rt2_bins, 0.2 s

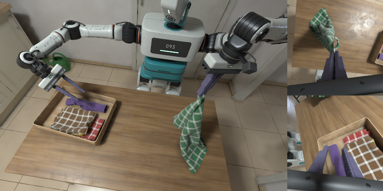R 421 -434 176, 5 70 -72, 79 -47 -40, 42. L 448 128 361, 8 -13 -99, 33 -93 15, 3. Base. Camera 829 -77 800, -59 -3 -80, -14 99 6

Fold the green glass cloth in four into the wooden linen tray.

0 122 132 129 139 120 139 171 121 116 144 122 130 150 255 128 128 128
